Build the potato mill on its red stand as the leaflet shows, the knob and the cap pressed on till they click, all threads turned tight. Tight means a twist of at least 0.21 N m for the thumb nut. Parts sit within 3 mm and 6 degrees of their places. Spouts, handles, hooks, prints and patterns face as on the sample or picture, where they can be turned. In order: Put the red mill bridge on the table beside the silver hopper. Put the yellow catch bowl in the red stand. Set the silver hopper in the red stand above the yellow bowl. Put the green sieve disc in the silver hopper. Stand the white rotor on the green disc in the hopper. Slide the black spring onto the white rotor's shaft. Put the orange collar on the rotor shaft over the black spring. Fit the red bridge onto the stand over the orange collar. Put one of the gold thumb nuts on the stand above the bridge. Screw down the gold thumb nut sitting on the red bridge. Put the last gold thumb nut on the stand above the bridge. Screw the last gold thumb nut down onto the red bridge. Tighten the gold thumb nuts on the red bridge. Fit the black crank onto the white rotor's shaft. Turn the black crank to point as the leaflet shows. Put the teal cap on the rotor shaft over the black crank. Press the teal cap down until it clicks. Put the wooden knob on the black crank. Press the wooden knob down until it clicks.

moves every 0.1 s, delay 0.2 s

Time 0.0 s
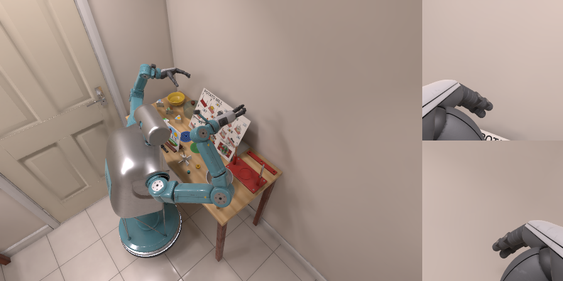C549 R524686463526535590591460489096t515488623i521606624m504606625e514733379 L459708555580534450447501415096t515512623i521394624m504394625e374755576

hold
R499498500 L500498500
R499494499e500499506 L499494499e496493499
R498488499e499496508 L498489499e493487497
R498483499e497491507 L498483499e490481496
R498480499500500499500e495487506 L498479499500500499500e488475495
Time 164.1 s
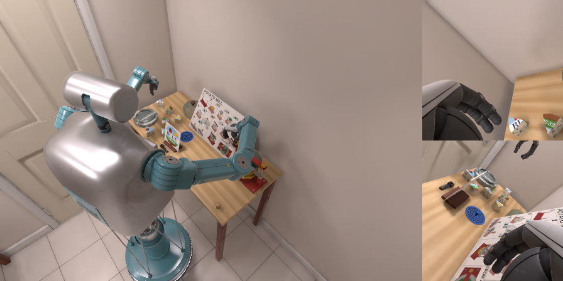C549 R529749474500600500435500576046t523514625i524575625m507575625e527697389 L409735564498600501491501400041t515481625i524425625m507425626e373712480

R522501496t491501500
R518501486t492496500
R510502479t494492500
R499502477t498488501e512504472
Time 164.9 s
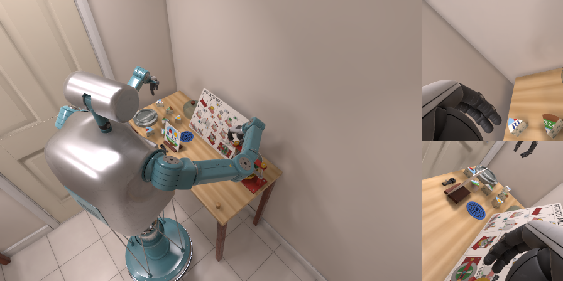C549 R534749469501600500435500576046t507513624i524575625m507575625e529695387 L410735564498600501491501400041t515481625i524425625m507425626e373712481

R493500520t506508500
R503500521t501510500
R513500516t496510500
R521501508t493506500
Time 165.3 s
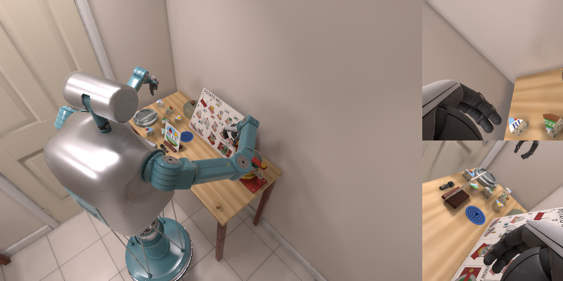C549 R529749474500600500435500576047t524513625i524575625m507575625e527696389 L409735564498600501491501400041t515481625i524425625m507425626e373712481

R522501496t491501500
R518502486t491496500
R510502479t493492501
R499502476t498489501
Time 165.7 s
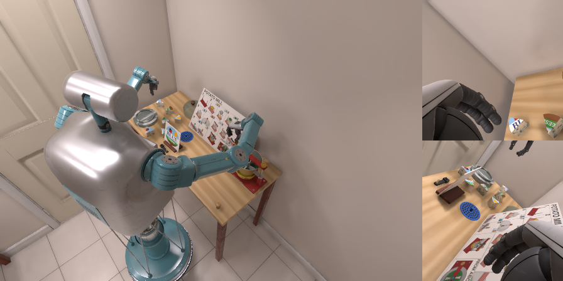C549 R535749477500600500435500576031t516529623i524575625m507575625e525694396 L409735564498600501491501400041t515481625i524425625m507425626e373712481

R488502481t503488502
R480501490t509492501
R479500503t511499501
R482500514t509504500
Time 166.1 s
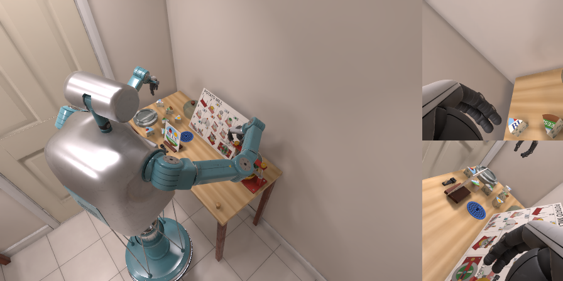C549 R534750469501600500435500576046t507513624i524575625m507575625e528696387 L410735564498600501491501400041t515481625i524425625m507425626e373712481

R492500520t505508500
R504500521t500510500
R514500515t497508500
R521500509t493507500
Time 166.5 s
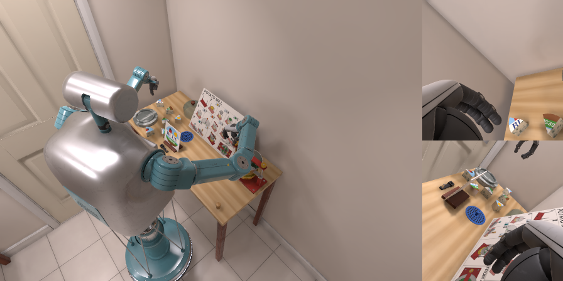C549 R529750474500600500435500576046t523514625i524575625m507575625e527697389 L409735564498600501491501400041t515481625i524425625m507425626e373712481

R527500500t487505500
R530501490t482499500
R520502475501499500500t482490501e513500477
R506501467502499502500t487484502e516506461
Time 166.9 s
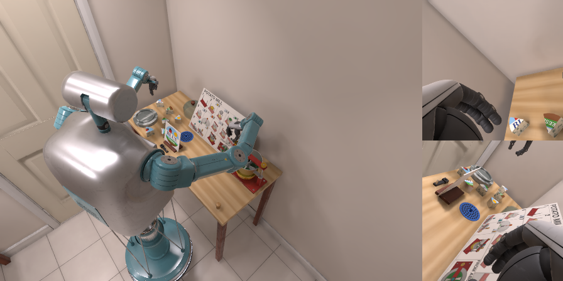C549 R535749477500600500435500576027t524532622i524575625m507575625e524694397 L409735564498600501491501400041t515481625i524425625m507425626e373712481

R498499476t494486501
R498499492t501494501
Rt505499501
R500500501t506502501
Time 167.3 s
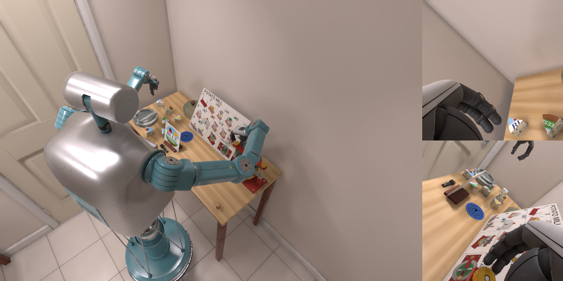C549 R538749466498600502434497575042t508518624i524575625m507575625e529695386 L410735563498600501491501400041t515481625i524425625m507425626e373712481

Rt504502500
hold
Rt501504500i500497500m500497500
R500501501t501510500i500492500m500491500
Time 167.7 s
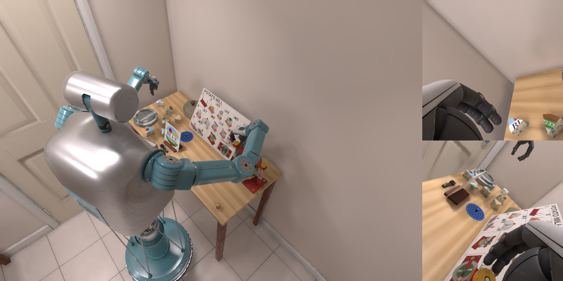C549 R538749467498600502434497575041t514519625i524575625m507575625e529696385 L409735564498600501491501400041t515481625i524425625m507425626e373712481

R500502500t501512500i500488500m500488500
Rt500509500i500491500m500491500
R500501500t501510497i499496499m500496498
Rt503525490i498491496m499490494
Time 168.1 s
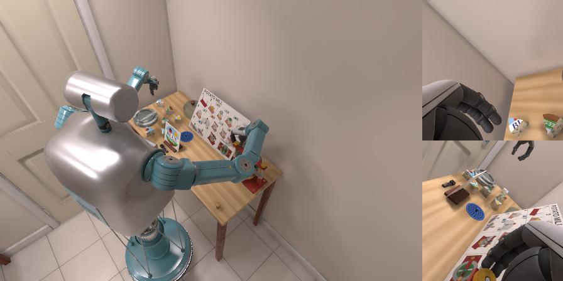C549 R538749467498600502434497575024t515527625i524566626m507566626e529696386 L409735564498600501491501400041t515481625i524425625m507425626e373712481

Rt505540480i497483492m499483490
Rt505540480i498481493m499481491
Rt505540480i498479493m499480491
hold
R500499501500502500500m498479491
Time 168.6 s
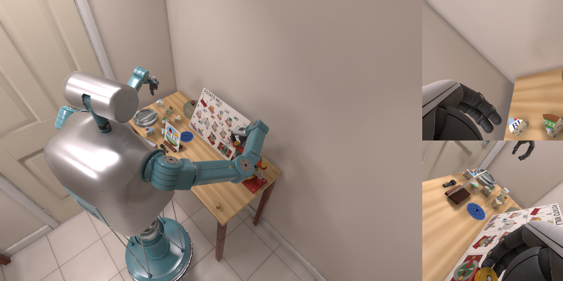C549 R538750467498600502434497575019t516530624i524564624m507565624e529696386 L409735564498600501491501400041t515481625i524425625m507425626e373712481

R500499501500508500500t504540479i496481492
R500500501501515500500
R500500501501519500500
R499499501500520500500
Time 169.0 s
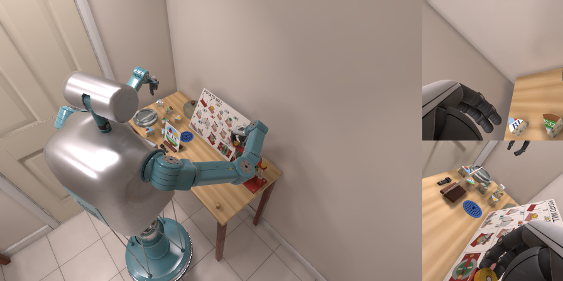C549 R538750467498600502440497580018t515530624i526563625m504565625e530696384 L409735564498600501491501400041t515481625i524425625m507425626e373712481

R500499501500519500500t507538480m502482491
R500499502500518500500
R500499502500512500500t510537482i494483493m501482491
R500499502501505500500
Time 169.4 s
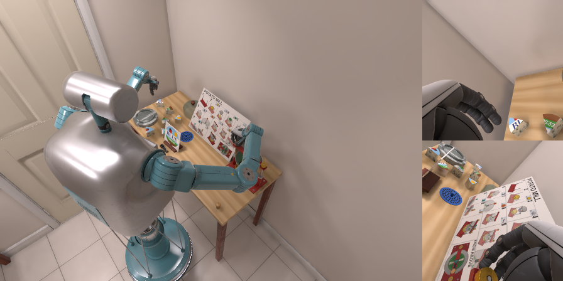C549 R538750466499600503465497594017t511531623i527562624m505564625e531697376 L409735564498600501491501400041t515481625i524425625m507425626e373712481

Rt512535483m499482491
Rt512535484i496484494m500482492
R502499502500502500500
R502499502500509500500t513536483
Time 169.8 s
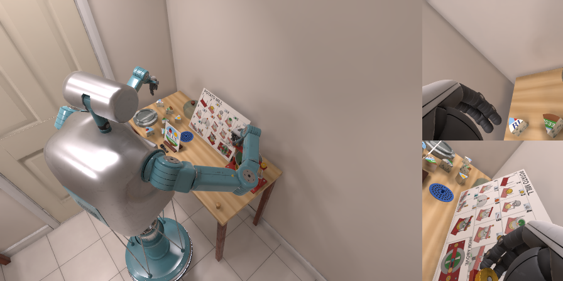C549 R538750466499600503471497596018t510531623i525563624m505565625e532698374 L409735564498600501491501400041t515481625i524425625m507425626e373712481

R501499502500516500500
R501499502500519500500
R501499502500520500500t513535484i495483493m500483492
R502499501500521499500
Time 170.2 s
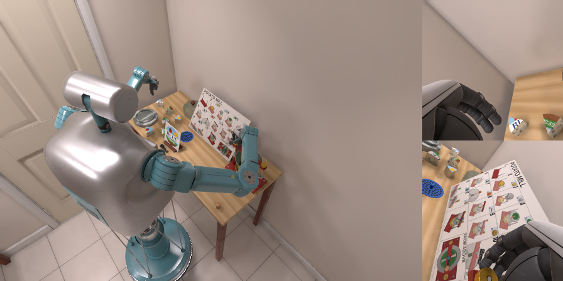C549 R538750467500600503486497599018t511531623i526563624m506565625e532698372 L409735564498600501491501400041t515481625i524425625m507425626e373712481

R502499501500521499500
R502499501501521500500
R503499501501520500500t515534484e499502500
R501500500500496500500e501499501
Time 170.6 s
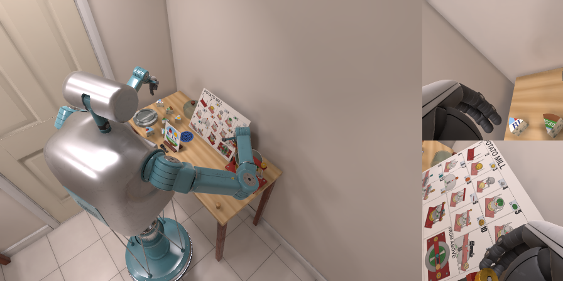C549 R537750467501600502514497599018t510531623i526562624m506565625e532698370 L409735564498600501491501400041t515481625i524425625m507425626e373712481

Rt518534484
hold
hold
hold
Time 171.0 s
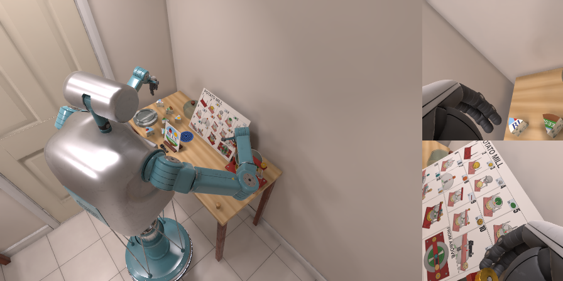C549 R537750467500600503513497599018t511531623i526563624m506565625e532699369 L410735564498600501491501400041t515481625i524425625m507425626e373712481

Rt511525491i496487496m499487495
Rt503508498i499496499m500496499
Rt500499500i500501500m500501500
Rt500499500i500501500m501501500
Rt501499500i500502500m500502500
Rt501498500i500502500m500502500
Rt502493500i499506500m500507500
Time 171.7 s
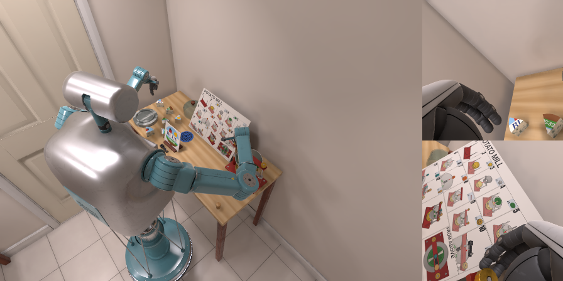C549 R537750467501600503514497599022t511528624i526565625m506567625e532699369 L409735564498600501491501400041t515481625i524425625m507425626e373712481

Rt503489500i499511500m500509500
Rt503492500i498510500m500506500
Ri498504500m500502500
Rt501500500
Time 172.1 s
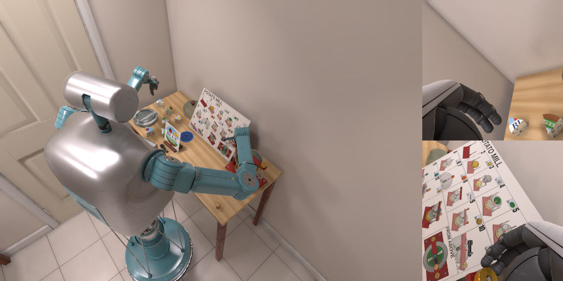C549 R538750467501600503514497599034t513522624i526571625m506573625e532699369 L409735564498600501491501400041t515481625i524425625m507425626e373712481

hold
hold
R500492500t500499500i500501500m500501500
R501483498500499500500
R507474493500496500500
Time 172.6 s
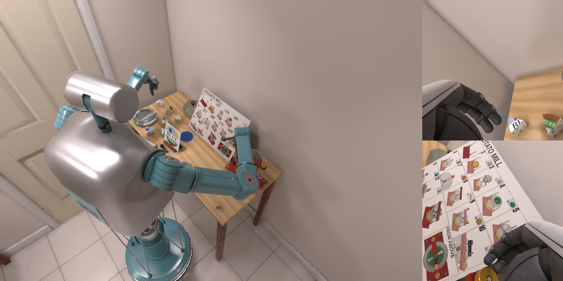C549 R537750467500600503514497599041t515519624i524575625m506575625e532699369 L409735564498600501491501400041t515481625i524425625m507425626e373712481

R514469485500494500500
R522474475500490500500
R529484467500486500500
R534495463500485500500
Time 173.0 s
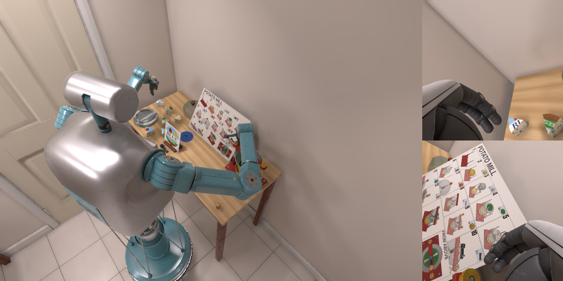C549 R540740463500600503509497600043t515518624i524576625m506576625e535694366 L409735564498600501491501400041t515481625i524425625m507425626e373712481

R535505462500485500500
R534511462500485500500
R533513463500486500500
R529513467500487500500
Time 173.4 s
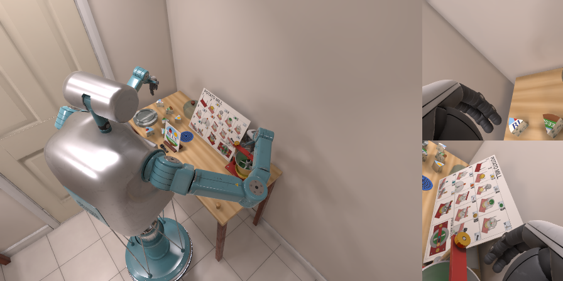C549 R554737448500600503488497599043t515518624i524576625m506576625e537688355 L409735564498600501491501400041t515481625i524425625m507425626e373712481

R525511472500489500500
R518507480499492499500
R511505488499495499500
R505503494
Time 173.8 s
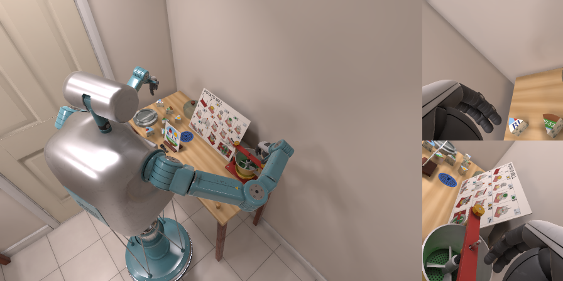C549 R567742433499600503470496595043t515518624i524576625m506576625e536689353 L409735564498600501491501400041t515481625i524425625m507425626e373712481

hold
R500500500500500500500
hold
hold
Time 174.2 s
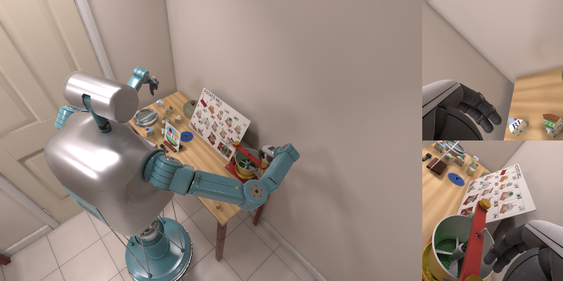C549 R570743430499600503465497594043t515518624i524576625m506576625e536689353 L409735564498600501491501400041t515481625i524425625m507425626e373712481

hold
R500506500
R500513500
R500515500
R500513499
hold
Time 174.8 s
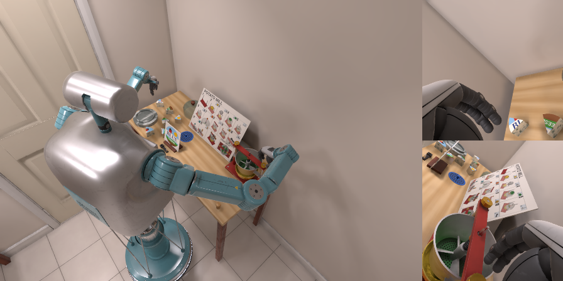C549 R570746430500600503465497594043t515518624i524576625m506576625e536690354 L409735564498600501491501400041t515481625i524425625m507425626e373712481

R500502500
hold
hold
Rt500502500i500498500m500497500
R500501500t500508500i500492500m500492500
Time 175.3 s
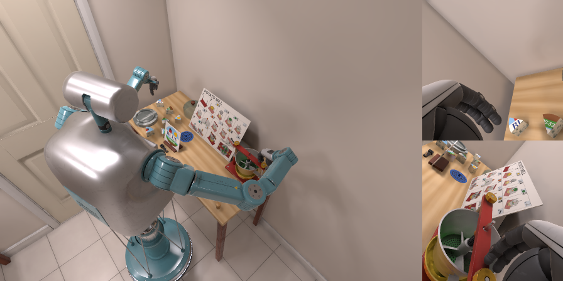C549 R570749430500600503465497594043t515518624i524576625m506576625e536692355 L409735564498600501491501400041t515481625i524425625m507425626e373712481

Rt500511500i500489500m500488500
Rt500510500i500489500m500488500
Rt500509500i500491500m500495500
Rt500496500i500499500m500498500
Rt502514496i498494498m500493497
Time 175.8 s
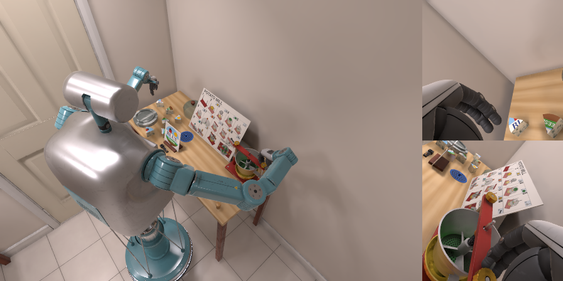C549 R570749430500600503465497594024t515526624i524566625m506565625e535692355 L409735564498600501491501400041t515481625i524425625m507425626e373712481

Rt504531488i497486495m499485493
Rt506543479i497480491m499480489
R500500500500501500500t506540480i497480492
R499500501500507500500t506541480i497477491m500479490
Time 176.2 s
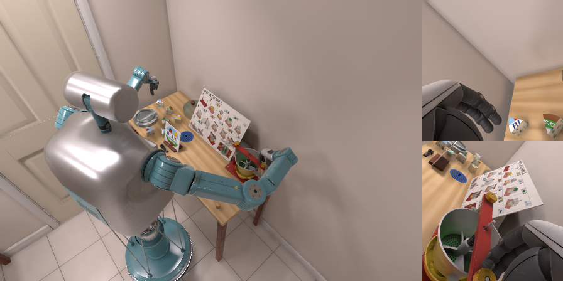C549 R570749430500600503465497594021t515528624i523564625m506563625e535692355 L409735564498600501491501400041t515481625i524425625m507425626e373712481

R499499501500515500500t506540480
R499499500500519500500e501491481
R498500499500519500500i495480492
R498500499500519500500t509538482i495482493m495480490
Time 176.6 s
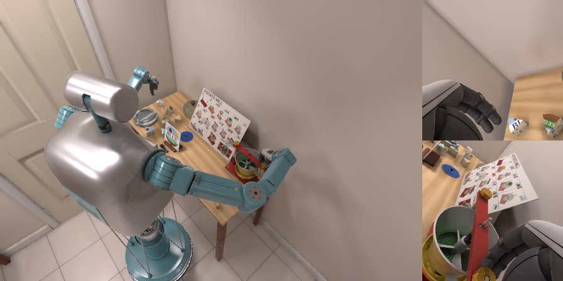C549 R570749430500600503476497597019t514529624i525563625m510563625e535691351 L410735564498600501491501400041t515481625i524425625m507425626e373712481

R499500500500518501500t510535485i495484494m495481491
R499499500500511501500t511533486i496485494m495482492
R499499500500504500500t510532486m496483492
R499500500t509531487m498484492
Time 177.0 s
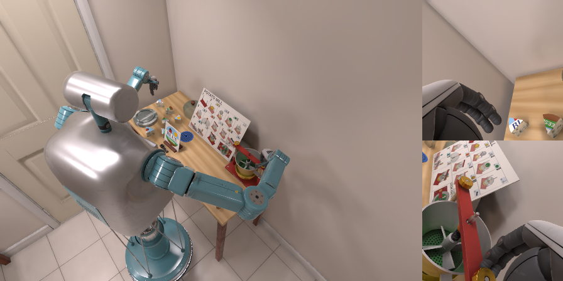C549 R570750430500600503504497600018t511529623i525562625m509563625e535687345 L409735564498600501491501400041t515481625i524425625m507425626e373712481

Rm499486493
R498500500500501500500t506535485i498481493m500485493
R499500500500507500500t506536484
R499500500500514500500t506537483i498480492m500484492
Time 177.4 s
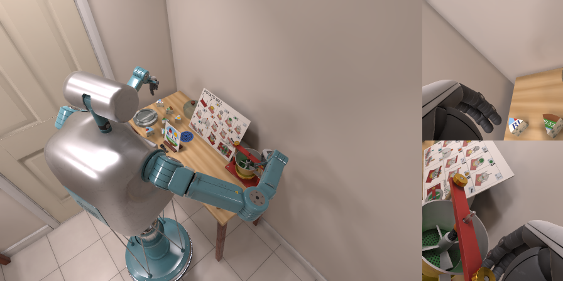C549 R570749430501600503507497600019t515529624i523564625m506561625e535687344 L409735564498600501491501400041t515481625i524425625m507425626e373712481

R498500500500517500500
R498500501500518500500t506535484i496481493
R498500501500518500500
R498500501500518500500t506534485i496482493m498485492
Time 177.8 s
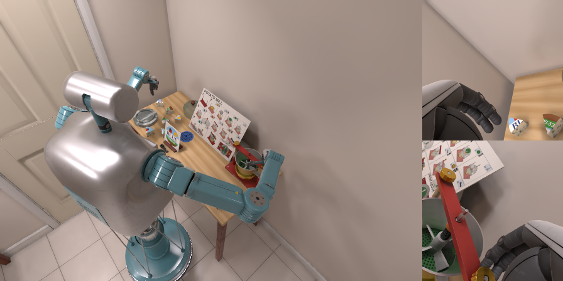C549 R570749430501600503524497597018t515529624i525564625m507561625e535685342 L409735564498600501491501400041t515481625i524425625m507425626e373712481

R498500501500518501500
R499500501500518500500
R499500501500518500500t506536484i498481493m500485493
R499500501500518500500
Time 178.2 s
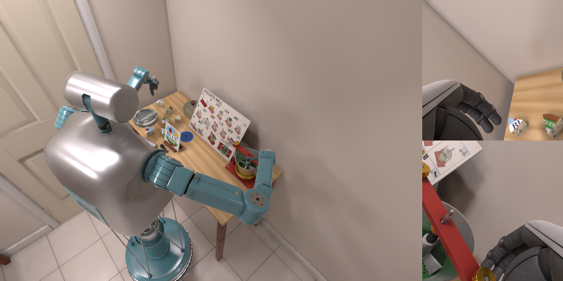C549 R570750430501600502549498587019t515529624i523564625m505561624e535685341 L409735564498600501491501400041t515481625i524425625m507425626e373712481

R499500502500518500500t506537483i497480493
R499500502500518500500
R499499502500518500500t507535484i496481493
R499500502500518499500
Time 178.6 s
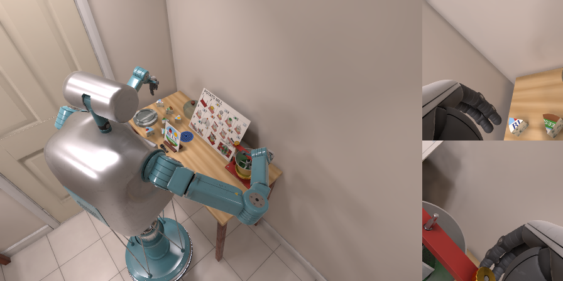C549 R570750429502600501570498571018t514529624i525563625m506561625e535687342 L409735564498600501491501400041t515481625i524425625m507425626e373712481

R500500502500518499500t507534485i497482493m499485493
R500499502500518500500e500507511
R500500502500518500500t507533486m500486493
R500500502500518500500
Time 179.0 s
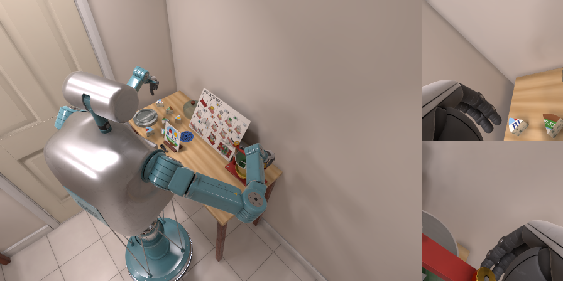C549 R570750429503600501586497550019t514529624i524564625m506561625e534691345 L409735564498600501491501400041t515481625i524425625m507425626e373712481

R500499502500518500500
R500500502500517500500
R500500502500513500500
R500500502500509500500
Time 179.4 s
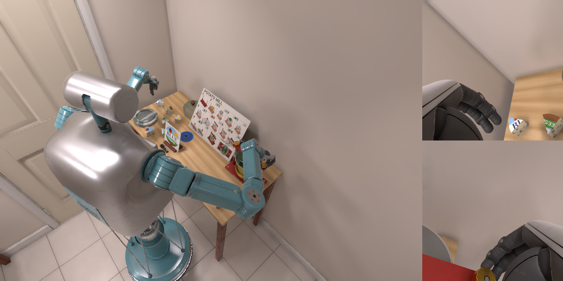C549 R570749429503600500597498526019t514529624i523564625m507562625e534694350 L409735564498600501491501400041t515481625i524425625m507425626e373712481

R500500502500507500500
R500500501500507500500
R500500501500507500500
R500500501500507500500t511534485m498484492
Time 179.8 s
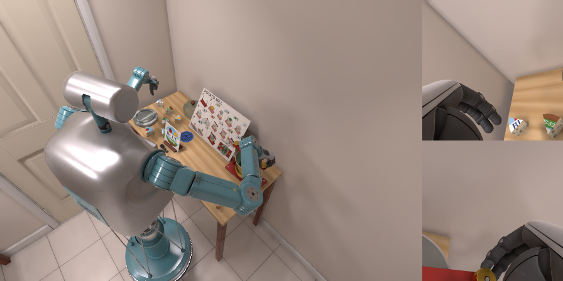C549 R570750430503600500599497512019t512529623i524563625m507562625e533697354 L409735564498600501491501400041t515481625i524425625m507425626e373712481

R500500501500506500500
R501500501500506500500
R501499501500507500500
R501499501500507500500t512536484i497481493m501484493
